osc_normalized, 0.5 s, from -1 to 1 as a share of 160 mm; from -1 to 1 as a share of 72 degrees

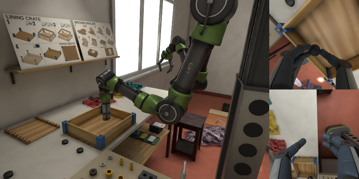R 376 -474 288, 8 -1 -100, -99 11 -8, 44, tips 0 -31 146, 12 30 146, -12 30 146. L 549 108 116, -4 5 -100, 63 -77 -6, 22, tips 0 22 144, 12 -16 146, -12 -16 146. Base. Camera 76 832 553, 37 -88 -31, -92 -39 2

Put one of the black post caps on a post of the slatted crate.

[0.000, -0.002, -0.001, 0.000, 0.000, 0.000, 0.30, 0.000, 0.000, 0.000, 0.000, 0.000, 0.000, 0.000, 0.000, 0.000, -0.313, -0.676, -0.006, 0.004, -0.003, -0.025, 0.89, 0.000, 0.000, 0.000, 0.000, 0.000, 0.000, 0.000, 0.000, 0.000, 0.000, 0.000, 0.000]
